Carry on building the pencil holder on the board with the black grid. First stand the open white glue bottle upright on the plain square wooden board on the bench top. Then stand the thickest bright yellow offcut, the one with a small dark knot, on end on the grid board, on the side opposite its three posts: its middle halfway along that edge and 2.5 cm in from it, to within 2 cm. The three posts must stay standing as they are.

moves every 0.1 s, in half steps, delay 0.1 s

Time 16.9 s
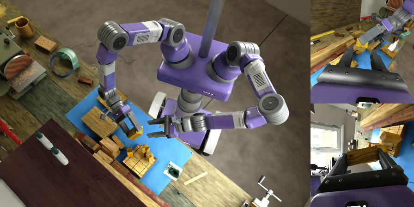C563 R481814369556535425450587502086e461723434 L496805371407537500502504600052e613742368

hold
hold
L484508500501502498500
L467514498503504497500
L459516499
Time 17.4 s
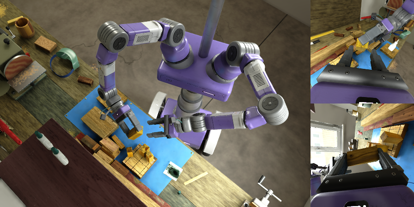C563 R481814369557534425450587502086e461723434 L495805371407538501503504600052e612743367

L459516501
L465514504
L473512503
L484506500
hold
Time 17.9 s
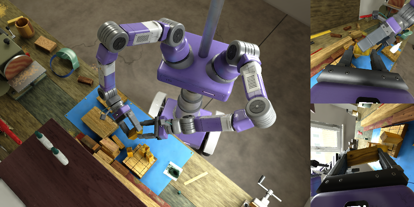C563 R481814369557534425450587502086e461723434 L485809371408538503504503600052e602746366

hold
hold
L500500500500500500492
hold
hold
hold
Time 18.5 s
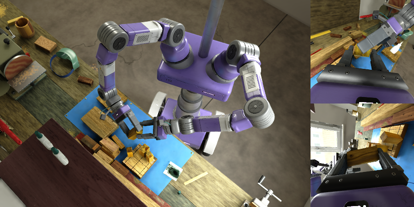C563 R481814369557534425450587502086e461723434 L484810371408538502504503600049e601746366

L500500500500500500492
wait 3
L502500501500500500492
hold
hold
R498500499500502500510
hold
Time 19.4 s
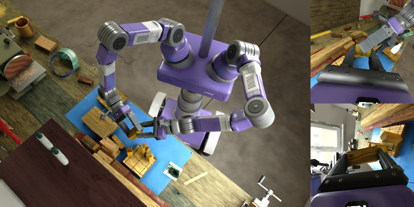C563 R481814369557534425450587502086e461723434 L484810371408538502503503600041e601746366

hold
hold
hold
hold
R495496509
R483490525
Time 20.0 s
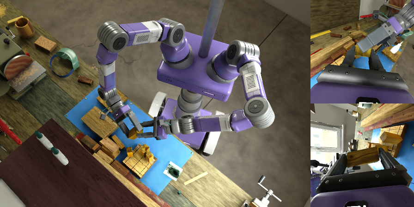C563 R481814369556534425450587502094e461723434 L484810371408539502504503600041e601746366

R470480543502498504500 L497498492501498498500
R463472558499498510500 L493494475501494493500
R463470564500496518500 L490494460500486484500
R470472559501492530500 L489496448503478476500
R475472553501490535500 L489498443502472470500e413394551
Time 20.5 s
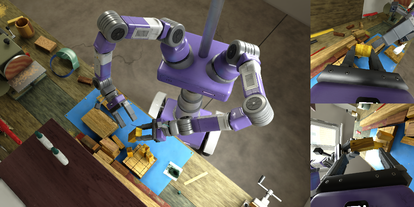C563 R473808381554539426443582502094e461715443 L483809366410544498499502600041e597740367

R479472551501490535500 L490500438502470467500e400400567
R479472551500488534500 L490504436501468469500e397422572
R479474548501488533500 L491512437499466470500e396448574
R482480540502490525500 L492524442498470475500e401476565
R484484531502494515500 L494544452497476479500e412508546
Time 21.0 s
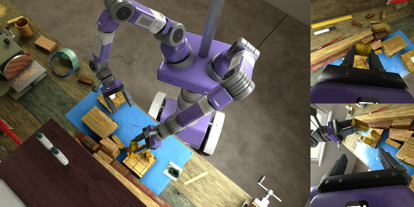C563 R467801395546555430420559494094e468702456 L480810349430567477472503596041e572719383

R489490519502496507500 L498562466498484485500e431530525
L500570484e451540508
R499500502 L501570496e463542500
L502568501500498500500e466544500
L500556503e470536503
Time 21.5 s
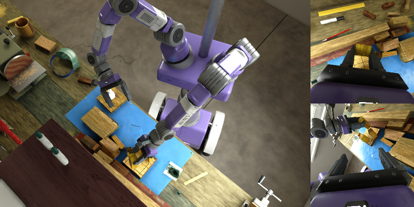C563 R464799400544559433416553492094e471699460 L479826342441574468461508592041e555726388

L502538501500500500500e478526504
L500522500e487516502
L502514501e494510500
L500508500e497506500
Le498504499
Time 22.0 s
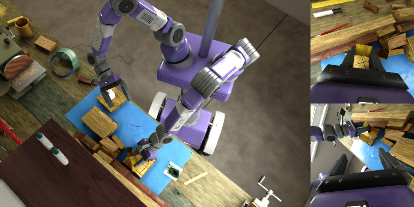C563 R464799400544559433416553492094e471699460 L479835342441574468460508591041e550732389

hold
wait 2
L500500500500500500510
L500500500500500500508
hold
hold
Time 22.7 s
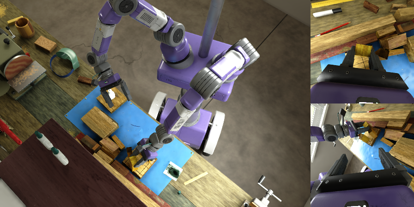C563 R464799400544559433416553492094e471699460 L479836342441574468460508591041e550733389

hold
hold
L502492501
L504476501e502478510
L507458504e509464514
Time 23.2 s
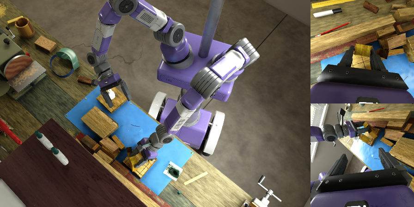C563 R464799400544559433416553492094e471699460 L479834342441574468460508591049e550732389

L512442508e522452511
L524434513
L540430521
L550438525
L550452525
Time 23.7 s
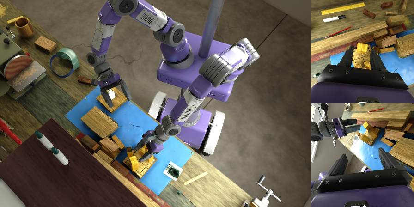C563 R464799400544559433416553492094e471699460 L486818346441574468460508591049e557718393

L540468521
L528480514
L516488509
hold
hold
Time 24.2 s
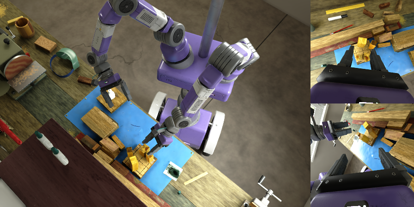C563 R464799400544559433416553492094e471699460 L495811351441574468460508591049e564707398

L500502500
hold
hold
hold
hold
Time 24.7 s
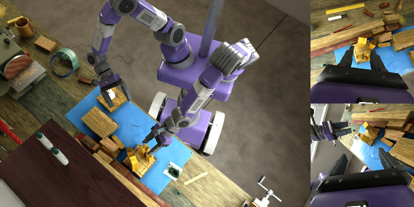C563 R464799400544559433416553492094e471699460 L495811351441574468460508591049e564707398

hold
hold
hold
hold
hold
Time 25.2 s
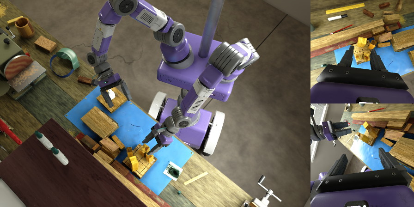C563 R464799400544559433416553492094e471699460 L495811351441574468460508591049e564707398

done
